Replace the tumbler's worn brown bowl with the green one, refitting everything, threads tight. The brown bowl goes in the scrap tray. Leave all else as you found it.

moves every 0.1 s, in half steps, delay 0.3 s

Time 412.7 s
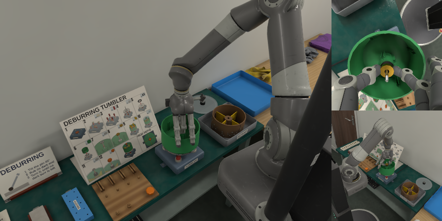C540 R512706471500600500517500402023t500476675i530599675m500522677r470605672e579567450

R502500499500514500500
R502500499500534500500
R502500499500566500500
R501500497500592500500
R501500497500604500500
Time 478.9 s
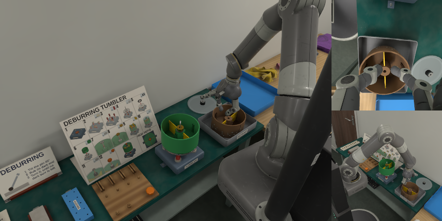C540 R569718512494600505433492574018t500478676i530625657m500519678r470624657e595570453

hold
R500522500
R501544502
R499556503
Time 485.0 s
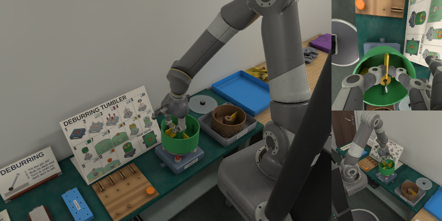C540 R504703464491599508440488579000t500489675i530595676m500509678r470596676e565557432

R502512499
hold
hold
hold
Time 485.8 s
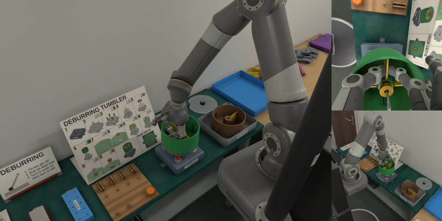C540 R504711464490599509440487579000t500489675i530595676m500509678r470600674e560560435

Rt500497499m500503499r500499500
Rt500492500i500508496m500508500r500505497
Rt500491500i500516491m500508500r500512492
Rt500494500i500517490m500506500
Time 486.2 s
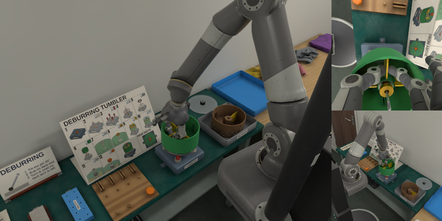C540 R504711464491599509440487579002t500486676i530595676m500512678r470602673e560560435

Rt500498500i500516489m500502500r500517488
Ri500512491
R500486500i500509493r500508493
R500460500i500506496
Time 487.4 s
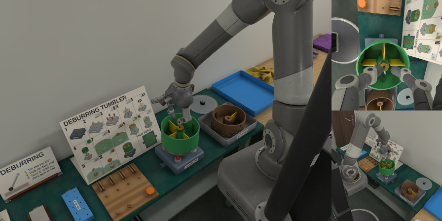C540 R509689468490599509440487579018t500479675i530625657m500520678r470625657e572552423

R594526572
R594530572501496497500
R591536571500494496500
R591538571501494497500
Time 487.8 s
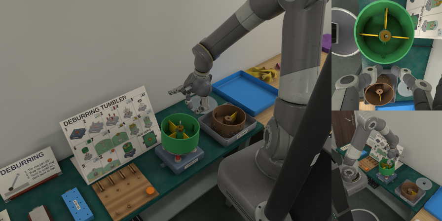C540 R530691484491599507438489577018t500479675i530625657m500520678r470625657e582552426

R591542571501494497500
R590544570501494497500
R589546568501494497500
R589548568501496497500e549546550
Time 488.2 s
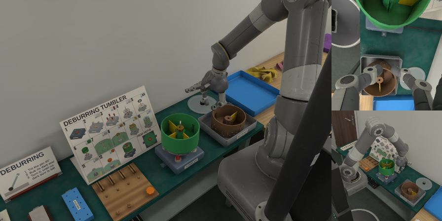C540 R551699500492600506434490575018t500479675i530625657m500520678r470625657e591557436

R587550567501496497500e548552548
R586554565e542556547
R572554557e536552541
R552548541502500499500e525544534
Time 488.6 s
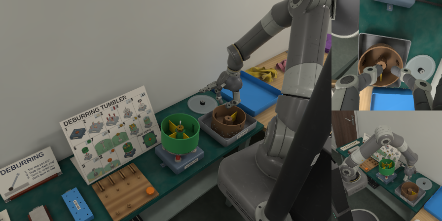C540 R571709516493600505431492572018t500479675i530625657m500520678r470625657e601567449

R530534524e512528521
R510514508e502510508
Re498498501
R499498498502500499500
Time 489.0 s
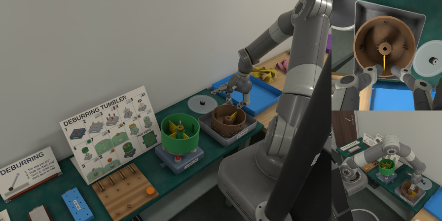C540 R585721527494600504430493571018t500479675i530624657m500520678r470625657e610579458

hold
R499512498
R499532498
R499548498
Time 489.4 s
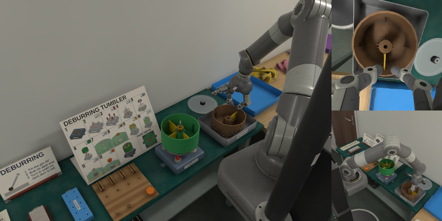C540 R586722528494600505430492571018t500479675i530624657m500520678r470625657e610580459

R500556500
R500552500
R500538500
R500522500
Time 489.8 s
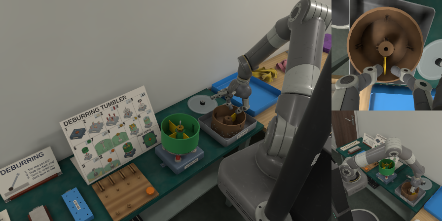C540 R586730527494600505430492571018t500479675i530624657m500520678r470625657e610584462

hold
hold
hold
R500500500
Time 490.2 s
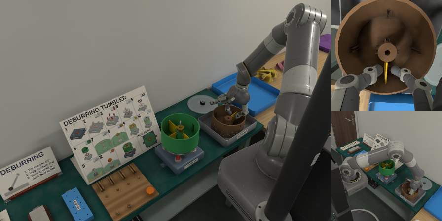C540 R586737527494600505430492571018t500479675i530624657m500520678r470625657e609590466

Rt500504501m500495500
hold
Rt500504500m500495500
Rt500505500m500495500
Rt500505500m500495500
Rt500505500m500495500
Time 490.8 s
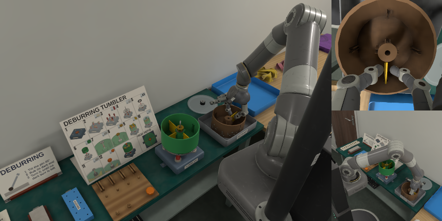C540 R586737527494600505430492571012t500481676i530624657m500516678r470625657e609590466

Rt500505500m500495500
Rt500501499m500498499
Rt500510495i500498502m500485492r500496503
Rt500519490i500495505m500471483r500493506
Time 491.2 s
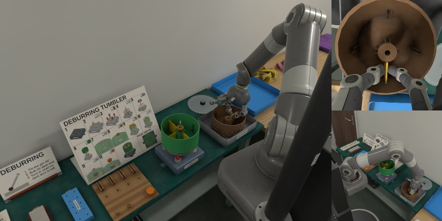C540 R586737527494600505430492571002t500486676i530624657m500511678r470625657e609590466

Rt500525486i500492507m500463477r500492506
Rt500524487i500492507m500464478r500492506
R500488500i500492506r500492506
R500466500i500492506r500492505
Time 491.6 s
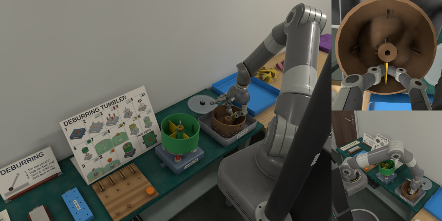C540 R586737527494600505430492571000t500488675i530623659m500509677r470621659e609590466

R500446500i500493505r500492505
R500438500i500494504r500492505
R499436498i500497502r500493504
R500436500i500498501r500493504
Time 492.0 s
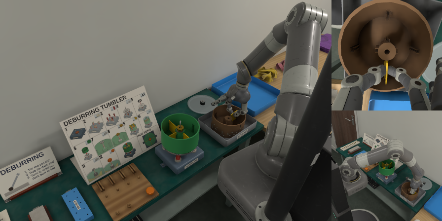C540 R586734527494600506430492571000t500488675i530613667m500509677r470612667e609587465

R495434496i500498501r500493504e503466466
R483432487e496462463
R464434470i500497502r500494503e481454460
R437436454500502500500i500496502e466448455
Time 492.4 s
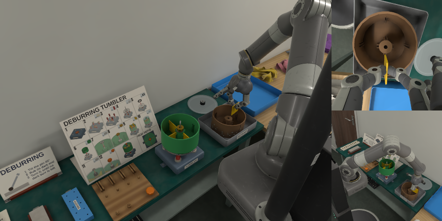C540 R586719527494600506430492571000t500488675i530607671m500509677r470603672e609579458

R420440440500504500500e457446451
R414446435497504499500e454452450
R412452434497504499500i500498501e454458450
R411456432498506501500i500497501
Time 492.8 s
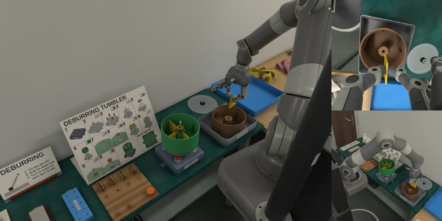C540 R577705521494600506430491571000t500488675i530604673m500509677r470596676e605568448

R410460430498508501500
R409464429498508501500i500497501
R407468430498508501500i500496501
R409470429498506501500
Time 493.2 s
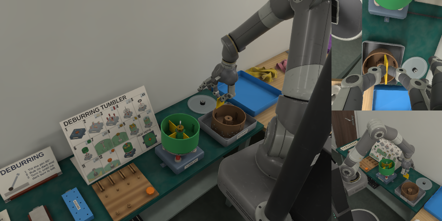C540 R558693506495600506433492574000t500488675i530600674m500509677r470595676e595558436

R410478430498504501500
R411488432498504501500
R425500445498504501500
R452514463
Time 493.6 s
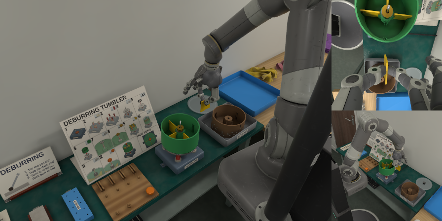C540 R537686490495600506438492578000t500488675i530595676m500509677r470595676e585552425

R475518482
R492510495
hold
hold
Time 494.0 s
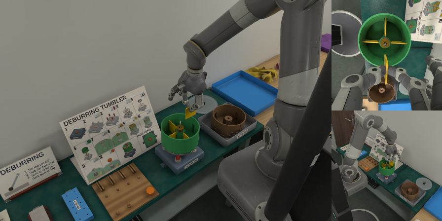C540 R521686478495600506440492580000t500488675i530595676m500509677r470595676e578551423

hold
R500512500503500501500
R502526499507500500500
R504530500
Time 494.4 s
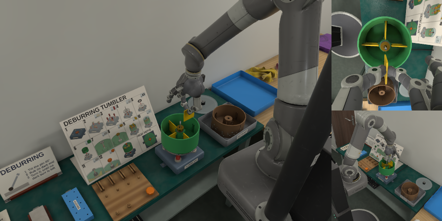C540 R520687477495600506440492580000t500488675i530595676m500509677r470595676e578551424

R505528501e501508521
R504528502e500510523
R504530502e494510522
R500530500e492510521
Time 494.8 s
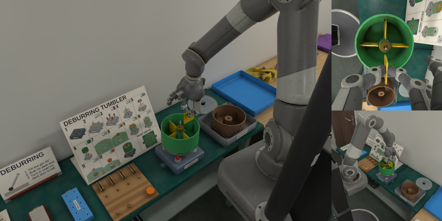C540 R521691477495599509440490579000t500488675i530595676m500509677r470595676e577552425

R499534498e489512525
R499544498
R499552498
R497546499
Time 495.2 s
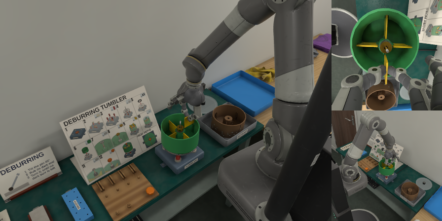C540 R521698477495599509440490579000t500488675i530595676m500509677r470595676e576555431

R500532500
R502518499
R502510499
hold
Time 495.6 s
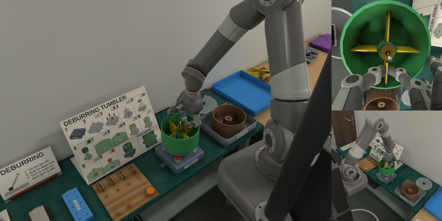C540 R521708477495599509440490579000t500488675i530595676m500509677r470595676e571559438

hold
hold
Rt500512495i500498501m500481491
Rt500499500i500500501m500499500
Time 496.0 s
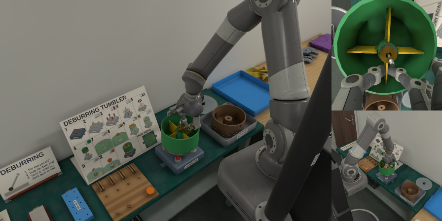C540 R521711477494599509440489579000t500488675i530598674m500509677r470595676e570560439

Rt500498500i500499500m500501500
Rt500498500i500499500m500502500
Rt500497499m500503499
Rt500492500i500507497m500509500r500508496
Rt500483500i500511495m500518500r500516491
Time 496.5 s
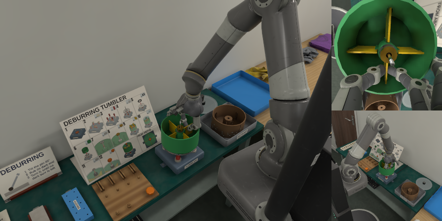C540 R521711477494599509440489579002t500486675i530599674m500511678r470595676e570560439

Rt500482501i500518489m500519501r500517491
Ri500516489r500516490
Rt500491500i500514490r500513490
Rt500493500r500511491
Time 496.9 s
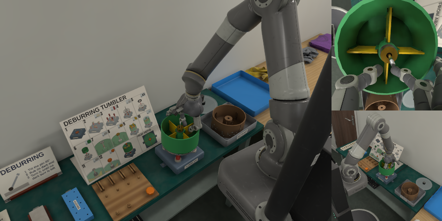C540 R521711477494599509440490579024t500476675i530607670m500523678r470605671e570560439

Rt500493501i500504496
R503488498
R505466497t500494501i500501499
R503444498t500497500r500501499
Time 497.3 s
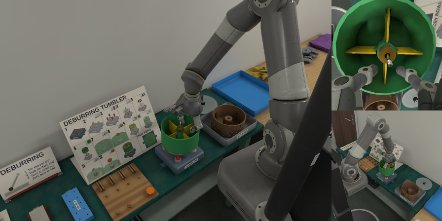C540 R520711477495599509440490579041t500468675i530623658m500532678r470622659e570560439

R500434500t500501500
R504440519t500503500
R514458547500496500500
R523484574498490501500
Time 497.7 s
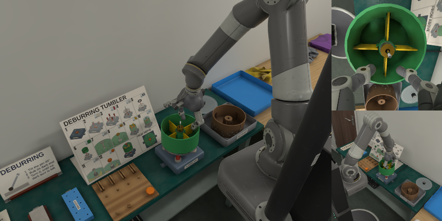C540 R521702477495599509440489579047t500462676i530625657m500532678r470624657e573557435

R530512596497484499500
R535530605499478498500
R535536605499470498500e533556583
R534538603499460498500
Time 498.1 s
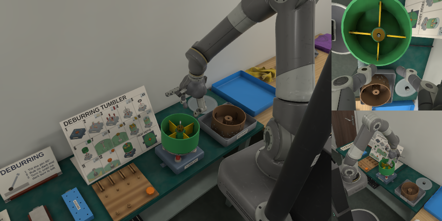C540 R525695489494599508436490576044t500465676i530624657m500532678r470624657e579555433

R533542602498452497500
R533546602498446497500
R532546600500438496500
R533546599500436496500
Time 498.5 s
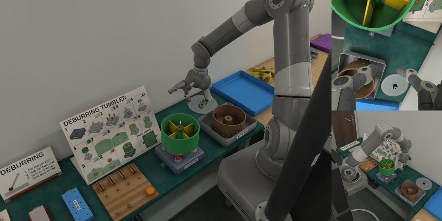C540 R532703513494600505418492556044t500465676i530624657m500532678r470624657e586568451

R531548598501440495500
R531550598502448496500
R530552596502454496500
R530554596502462496500
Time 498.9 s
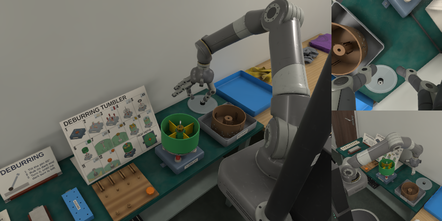C540 R540714535496600500401496513044t500465676i530624657m500532678r470624657e591586468

R529556595502470496500
R522554580503478498500
R515548556504488500500
R508532533504494500500
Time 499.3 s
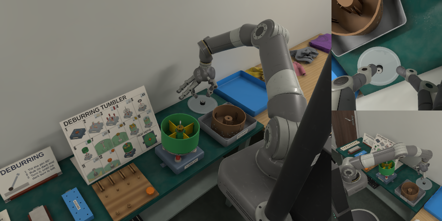C540 R547726557499600499402499480044t500465676i530624657m500532678r470624657e589608479

R504512514
hold
hold
R497498499500500500500
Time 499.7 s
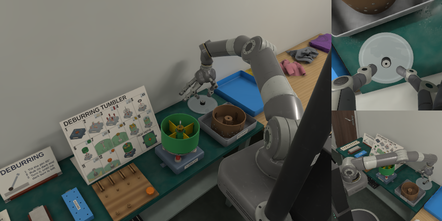C540 R550735567500600499404500472044t500465676i530624657m500532678r470624657e584625484

hold
hold
R498528501
R499554503
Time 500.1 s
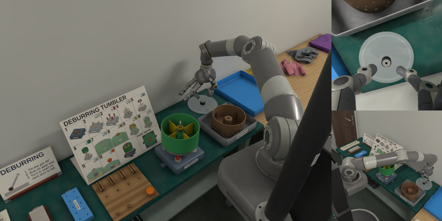C540 R550735567500600500404500472044t500465676i530624657m500532678r470624657e584625484

R498556501
R501540502
R502520499
hold
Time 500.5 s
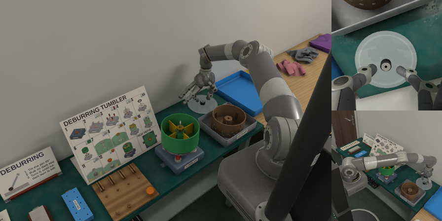C540 R550742568500600500404500471044t500465676i530624657m500532678r470624657e583630484

R500502500
hold
Rt500505500m500496500
Rm500495500
Rt500505500m500495500
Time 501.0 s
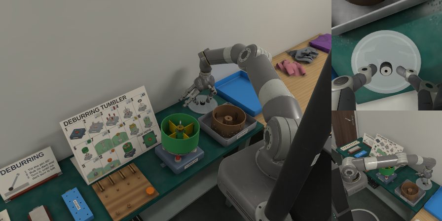C540 R550746568500600500404500472044t500465676i530624657m500532678r470624657e582634485

Rt500506500m500495500
Rm500495500
Rt500505500m500495500
Rt500506500m500495500
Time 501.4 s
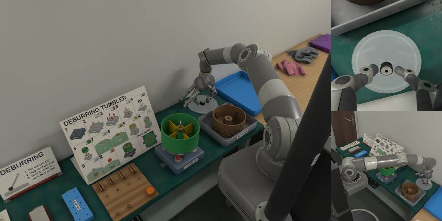C540 R550746568500600500404500472035t500469676i530624657m500528678r470624657e582634485

Rm500499500
Rt500503499m500495498r500500501
Rt500508497i500495505m500487495r500496504
Rt500512495i500493506m500480492r500493506
Rt500513495i500493506m500479492r500493506
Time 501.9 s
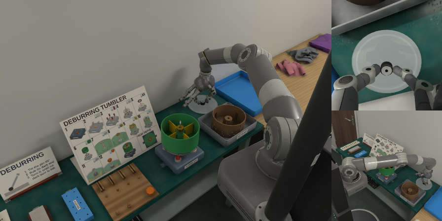C540 R550746568500600500404500472027t500474677i530624657m500524679r470624657e582634485

R497498499t500513495i500492506r500492506
R497482499i500492506r500492506
R499458498i500492506r500492506e512470497
R502432492i500492505r500492505e522446494
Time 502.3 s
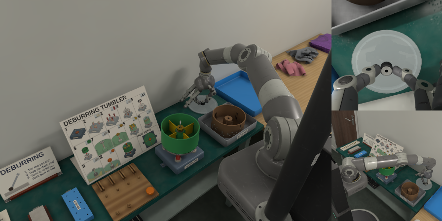C540 R550746568500600500404500471024t500475676i530618663m500522678r470618663e582634485

R502416480500498500500i500492505r500492505
R498410462r500492505
R498412443i500494503r500492504
R497418429498498501500
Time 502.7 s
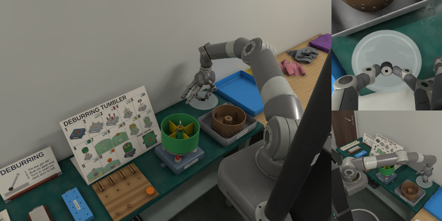C540 R550736566500600500404500471024t500475675i530607670m500522678r470608670e585627484

R497426420498496501500i500496502r500496502
R495434414497494499500i500495502r500495502
R491438410497494499500e524418451
R490442408497494499500e522426447
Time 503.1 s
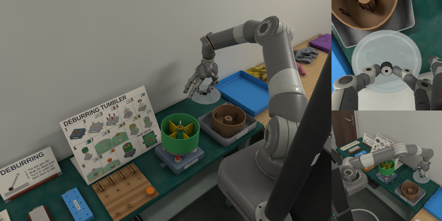C540 R549717553500600501405500469024t500475675i530601674m500522678r470599674e591604477

R489446407497494499500i500497501
R483450405498492501500
R479452403498492501500
R475456403497492499500
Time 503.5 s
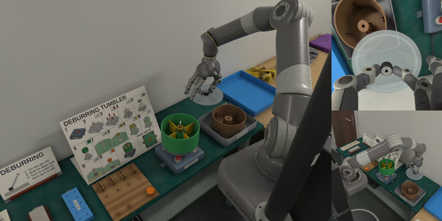C540 R548704533500600501406500465024t500475675i530596676m500522678r470595676e597585466

R469458405497492499500
R463460406497492499500
R459462408498492501500
R451466410498494501500e485464451
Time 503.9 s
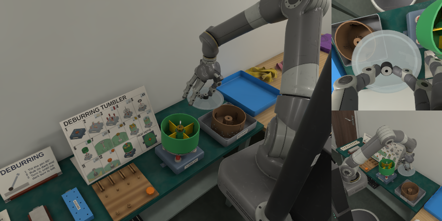C540 R543694512500600501409500459024t500475675i530594676m500522678r470595676e597570452

R445470412497494499500e480470458
R435476418e473478467
R428484422498496501500
R425498428498496501500
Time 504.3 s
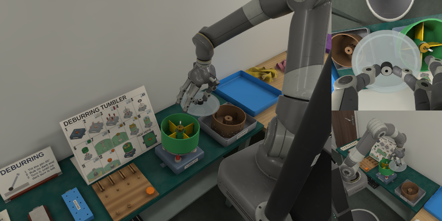C540 R533686491500600501411500454024t500475675i530594676m500522678r470595676e594559439

R429512440
R449526461498498501500
R473530481
R491518493
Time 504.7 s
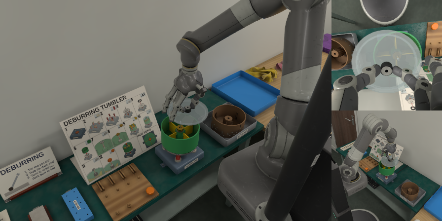C540 R517684475500600501412500452024t500475675i530594676m500522678r470595676e587556433

hold
hold
hold
R500500500
